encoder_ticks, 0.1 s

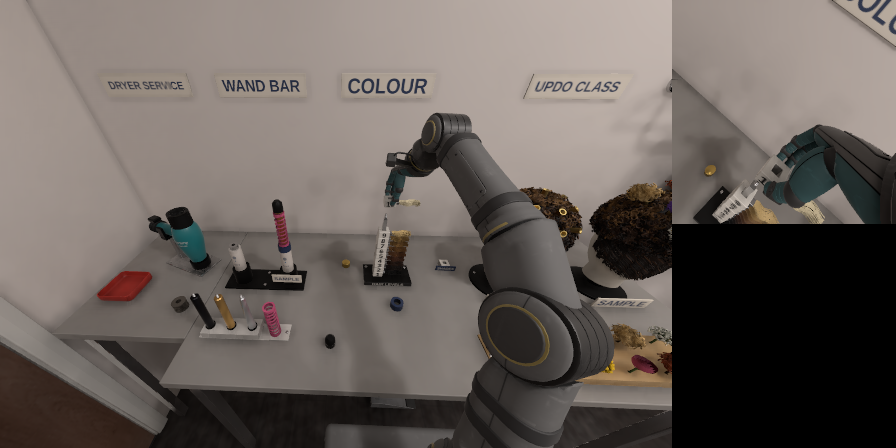R joints 41 22 60 57 -16 73 11, 546 35 296, -2 18 -98, 100 5 -1, 25, tips 12 20 104, 18 58 105, 3 57 106. Torso joints 347. Base. Camera 28 161 576, 82 3 -58, 3 -100 0
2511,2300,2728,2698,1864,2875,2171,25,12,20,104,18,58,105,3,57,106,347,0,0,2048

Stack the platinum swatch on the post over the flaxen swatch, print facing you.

2578,2299,2770,2765,1918,2823,2105,10,14,34,101,18,49,103,3,52,104,347,0,0,2048
